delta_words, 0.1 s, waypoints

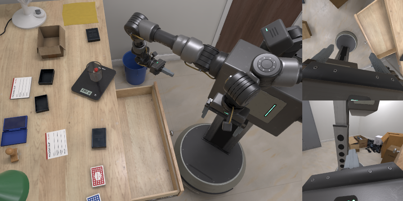R 184 1152 918, 84 4 -54, -51 -28 -81, 0. L 278 753 392, 0 100 0, -83 0 56, 110. Camera 1276, 5 84 53, 100 -5 0

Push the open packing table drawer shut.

R right 55 down 61 near 9 tipaway 1 cw 11 L right 1
